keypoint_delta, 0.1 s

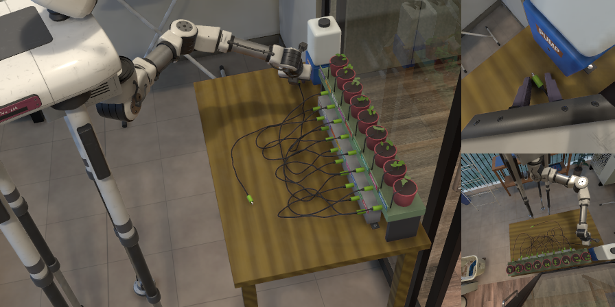R 124 1311 1621, 16 82 55, 96 0 -29, 28. Base. Camera 1335, -7 72 69, 100 10 0

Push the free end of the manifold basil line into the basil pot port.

R500508500500500500500500500 B500500500
